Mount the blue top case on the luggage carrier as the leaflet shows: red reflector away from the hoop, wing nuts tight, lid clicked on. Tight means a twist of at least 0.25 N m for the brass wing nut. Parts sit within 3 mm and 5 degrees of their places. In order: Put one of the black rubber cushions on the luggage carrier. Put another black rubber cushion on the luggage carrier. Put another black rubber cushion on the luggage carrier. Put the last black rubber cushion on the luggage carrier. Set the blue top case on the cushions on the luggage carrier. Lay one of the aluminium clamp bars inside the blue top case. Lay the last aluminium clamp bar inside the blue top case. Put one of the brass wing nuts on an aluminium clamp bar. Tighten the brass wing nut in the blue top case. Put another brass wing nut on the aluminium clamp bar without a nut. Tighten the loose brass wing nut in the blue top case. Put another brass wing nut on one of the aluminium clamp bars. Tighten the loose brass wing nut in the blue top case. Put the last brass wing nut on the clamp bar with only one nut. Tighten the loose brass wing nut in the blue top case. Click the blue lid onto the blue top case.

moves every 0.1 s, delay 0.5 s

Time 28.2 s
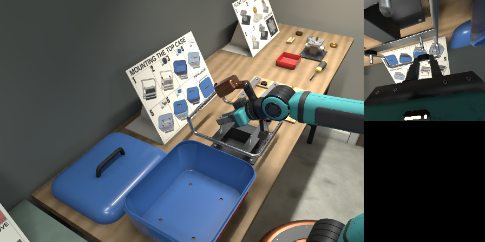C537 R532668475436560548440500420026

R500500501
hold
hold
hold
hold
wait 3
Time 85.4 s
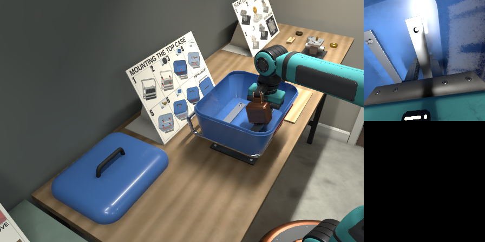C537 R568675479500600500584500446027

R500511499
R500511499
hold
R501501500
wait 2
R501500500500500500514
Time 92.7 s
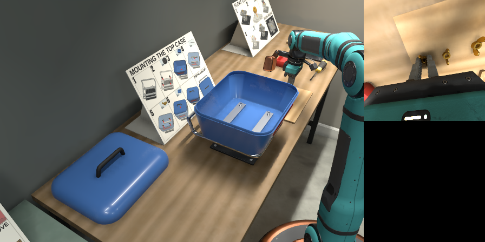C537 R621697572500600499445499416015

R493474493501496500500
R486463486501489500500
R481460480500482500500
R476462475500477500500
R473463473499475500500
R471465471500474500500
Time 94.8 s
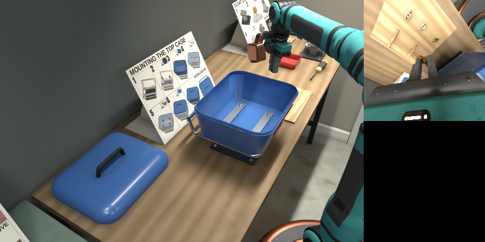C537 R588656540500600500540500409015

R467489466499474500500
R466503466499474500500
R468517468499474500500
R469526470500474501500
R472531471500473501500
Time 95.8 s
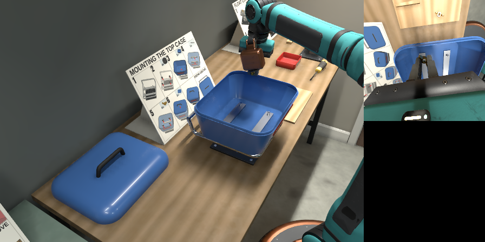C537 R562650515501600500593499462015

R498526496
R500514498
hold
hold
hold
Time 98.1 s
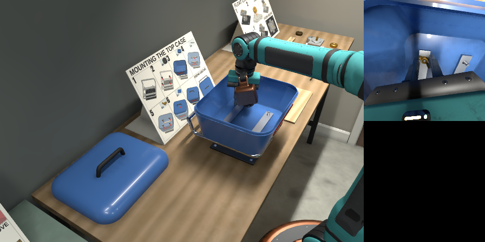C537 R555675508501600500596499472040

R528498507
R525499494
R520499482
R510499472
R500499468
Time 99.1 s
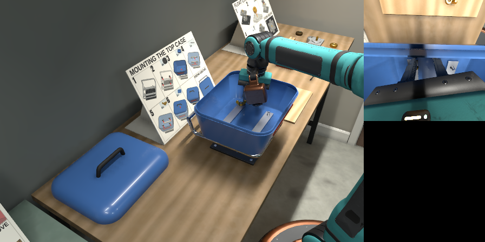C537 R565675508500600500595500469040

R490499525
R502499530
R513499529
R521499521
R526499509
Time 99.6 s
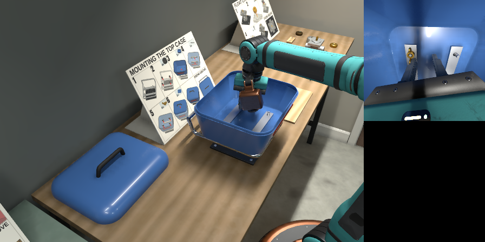C537 R559675501500600500595500469039

R524498494501500500500
R519499482
R510499473
R500499468
R488499470
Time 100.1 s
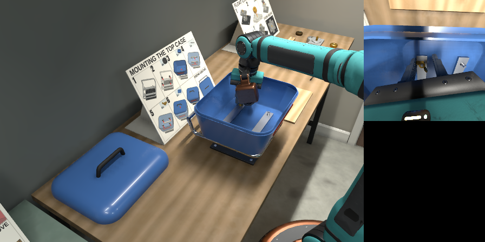C537 R559675511500600499595500470040

R480499476
R476499490
R476499503
R482499517
R490499525
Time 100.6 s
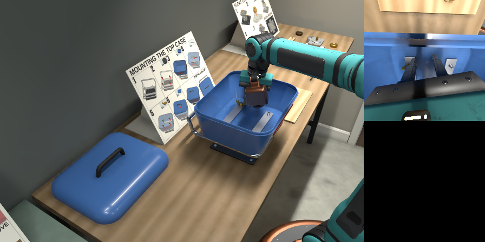C537 R565675506500600500595500469040

R502499530
R513499528
R521499520
R526499509
R524498494
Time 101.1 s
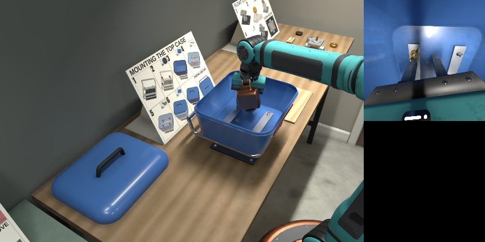C537 R557675502500600500595500469040

R520499483
R510498473
R500499468
R488499471
R480499477
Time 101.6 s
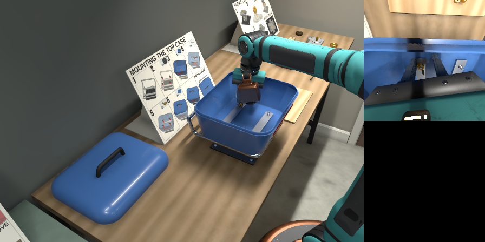C537 R561675512500600499595500470040

R476499490
R476499503
R482499516
R490499525
R502499530
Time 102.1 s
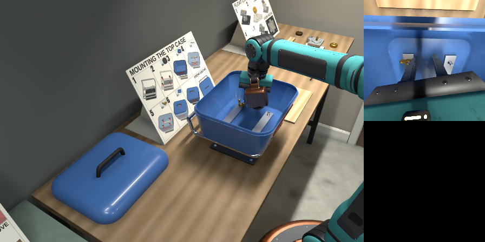C537 R564675503500600500595500469040

R513499529
R521499520
R526499509
R524498494
R520499482
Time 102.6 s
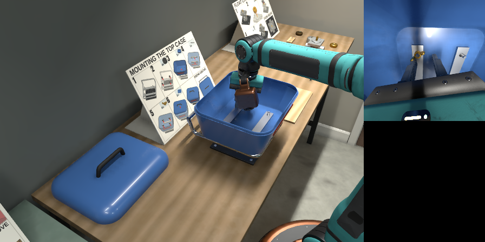C537 R556675505500600500595500470040

R510499473
R500499468
R488498471
R480499477
R476499490
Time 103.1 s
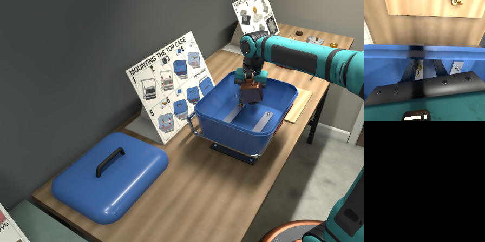C537 R562675511500600500595500470041

R476499503
R480500517
R485500525
R492500522
R497500514
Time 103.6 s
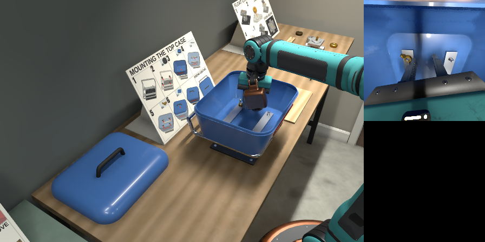C537 R562675501500600500595500469040

hold
hold
hold
R501499499500500500466
hold
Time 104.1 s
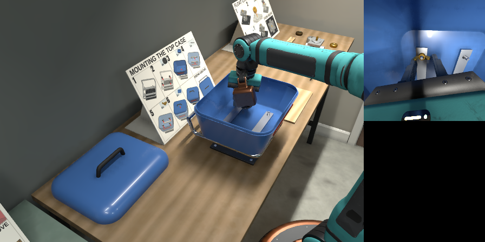C537 R555675507500600500595500470040

hold
hold
R500499500500503500500
R500498500500516500500
R500498500500530500500
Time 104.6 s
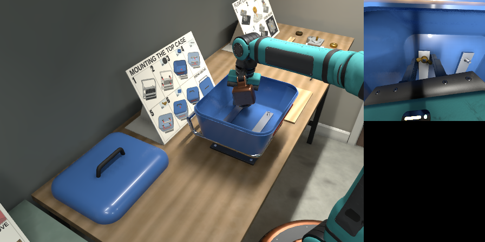C537 R555675508500600500595500470021

R500498500500543500500
R500498500500546500500
R500498500500536500500
hold
hold
hold
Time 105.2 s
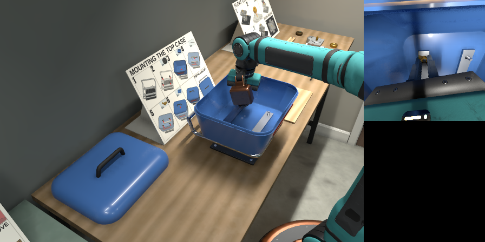C537 R555675508500600500591500459016

hold
hold
R500498499501502500514
hold
hold
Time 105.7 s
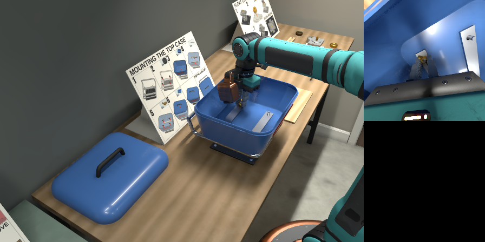C537 R555675508500600499567499426016

hold
hold
hold
hold
hold
R501500500
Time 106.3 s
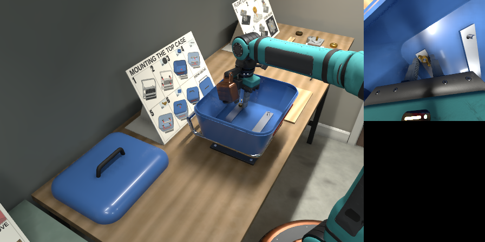C537 R555675508500600500566500425030

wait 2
R501486499
R502472500500501500500
R506457502500505500500
R510451504500511500500
R515451507500517500500
R520455509500521500500
R524460511500524500500
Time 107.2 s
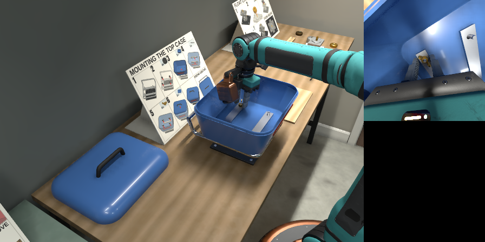C537 R555674508500600500565500424030

R528465513500525500500
R532470515500525500500
R535475516500525500500
R538481517500525500500
R539486519500525500500
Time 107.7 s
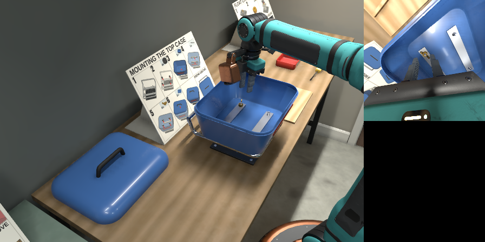C537 R559658510500600500553500415030

R541491519500525499500
R541496520500525499500
R541502520501525499500
R539509519501525499500
R535519517501525499500
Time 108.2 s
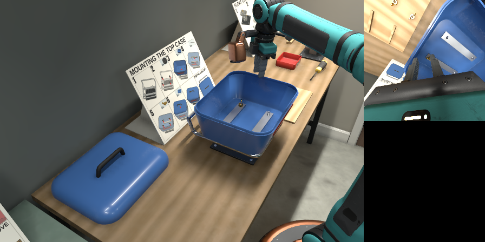C537 R572646517499600500518500402030

R530527514500525499500
R522535510500525500500
R515540506500524500500
R509546502501522500500
R505551500501519499500
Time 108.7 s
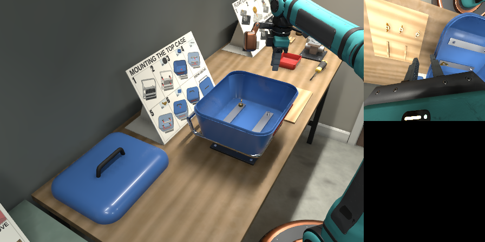C537 R588646525500600500484500401030

R502559499501513499500
R501562499
R500557498
R500545498
R500527498
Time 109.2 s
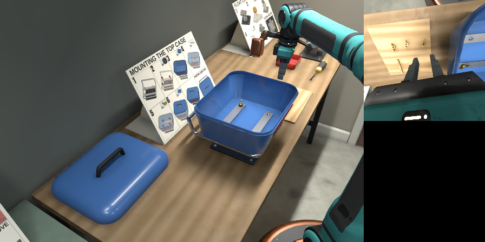C537 R595659529500600499455499411030

hold
hold
hold
hold
hold
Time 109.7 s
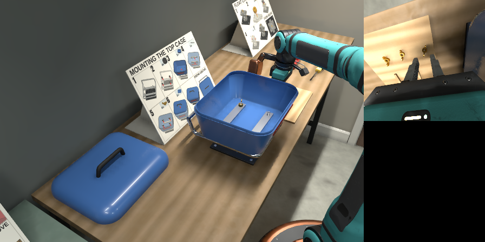C537 R595682529501600500445500416030

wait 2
R500507499
R500516499
R500525499
R501529499
R501526499
R501521499
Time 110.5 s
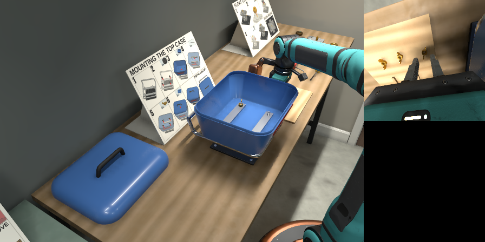C537 R595685529500600500445500416030

R500512499
hold
hold
hold
hold
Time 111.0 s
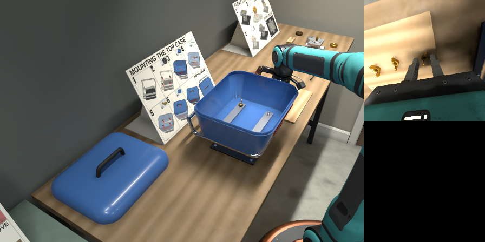C537 R595695529500600500445500416030

R500499499500500501478
hold
hold
R501498498500500500500
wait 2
R500499499
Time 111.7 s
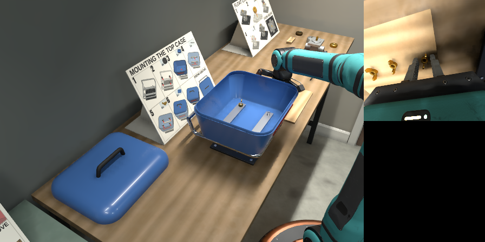C537 R595697529500600500445500416030

hold
hold
hold
R500485499
R500470499
R500451499
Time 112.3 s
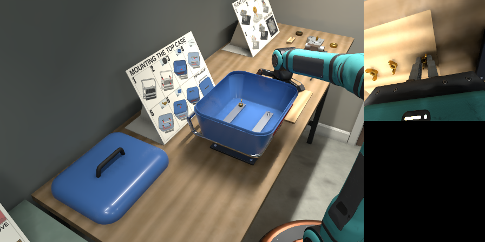C537 R595697529500600500445500416015

R501439499
R501431499500499500500
R501427499
R499426497
R497427493500499500500
R493430485
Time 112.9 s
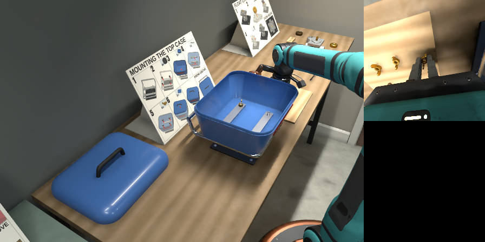C537 R595688529500600500445500416015

R487435475500499500500
R480447462
R474460451499499500500
R469477443499498500500
R466490438
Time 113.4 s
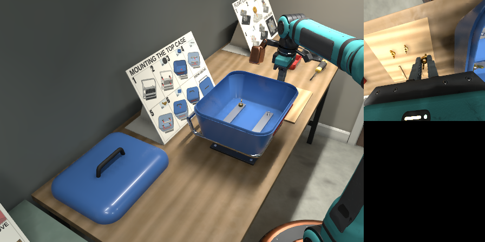C537 R595663529500600500446500416015

R465500436
R465507435500499500500
R465512437
R466517438
R466521439499499501500
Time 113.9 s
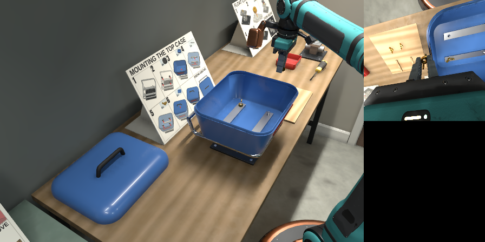C537 R587643515500600500447500415015

R467525439
R468529440499499501500
R469533442
R471539447499499501500
R475544454
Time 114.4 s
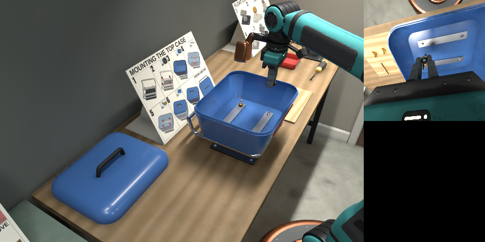C537 R572646488501600501449501414015

R483544468499499501500
R491539482
R497526492
hold
R500505499
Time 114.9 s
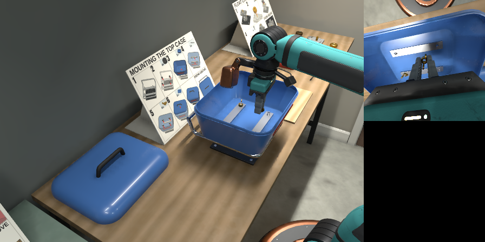C537 R560659465501600500450501413015

hold
hold
hold
R501499499
R501500499
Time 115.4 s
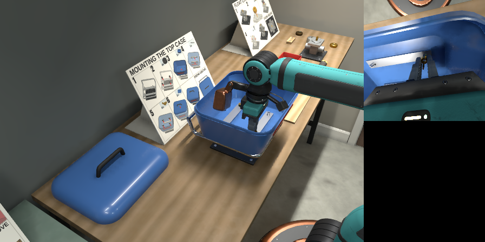C537 R557671459501600499450500413015

R501504499
R500508500
R500512500
R500512500
R501509500
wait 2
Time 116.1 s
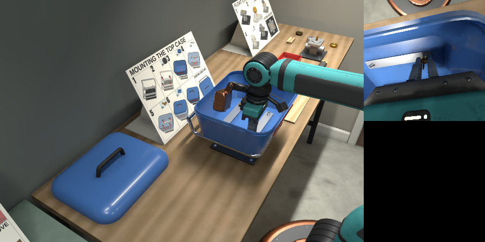C537 R556672459500600499450500413015

hold
R501501499500500500525
hold
hold
hold
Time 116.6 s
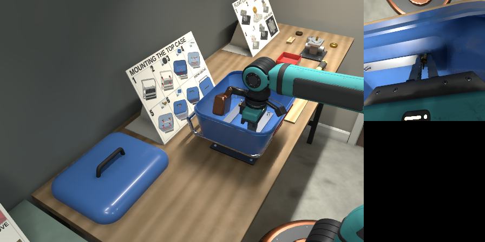C537 R556675459500600499450500413015

R498498505
R492497515
R491497524
R495498528
R505499525
R517499518
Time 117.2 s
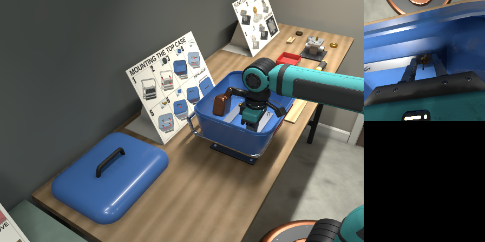C537 R556676459501600499450500413040

R525499508
R531499497501500500500
R529499487
R523499478
R511499474
